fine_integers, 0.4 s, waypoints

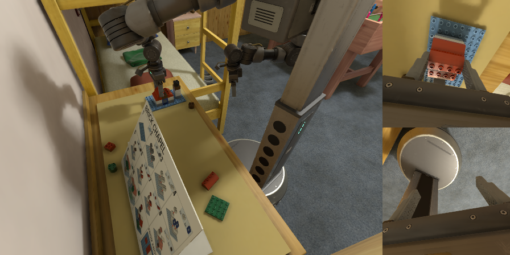R 229 15 21, -11 -14 -98, 67 -74 3, 110. L 399 401 89, 0 0 -100, 97 -23 0, 63. Base. Camera -338 788 665, 54 -43 -72, -64 -77 -1
22889,1467,2080,28409,10958,-2360,11000,39881,40074,8903,-24671,-19426,-62,6268,0,0,0

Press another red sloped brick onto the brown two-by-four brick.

23054,1595,2062,28396,10954,-2407,11000,39792,40073,8878,-24671,-19426,-63,7766,9,3,-2
